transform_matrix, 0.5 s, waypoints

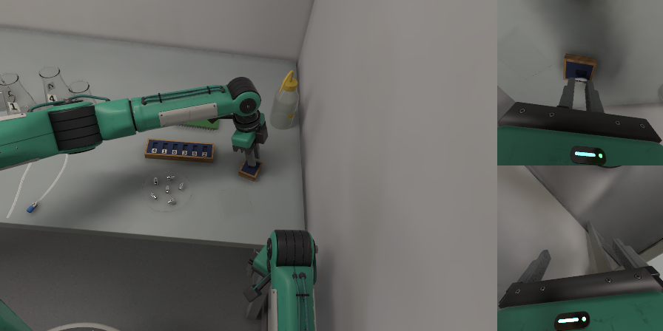R 509 -314 834, 0 0 -100, 0 100 0, 110. L 760 -78 876, 5 -25 -97, 98 21 0, 19. Camera 178 -368 1686, 54 28 -79, 58 -81 11
right matrix: -1.000 0.000 -0.002 0.509 0.000 1.000 0.001 -0.314 0.002 0.001 -1.000 0.834; gripper: 0.110
left matrix: -0.203 0.978 0.051 0.760 0.944 0.210 -0.253 -0.078 -0.258 -0.003 -0.966 0.876; gripper: 0.019

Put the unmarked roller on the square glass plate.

right matrix: -1.000 0.000 -0.001 0.509 0.000 1.000 0.000 -0.314 0.001 0.000 -1.000 0.834
left matrix: -0.205 0.978 0.048 0.760 0.944 0.210 -0.253 -0.078 -0.257 -0.007 -0.966 0.882; gripper: 0.000
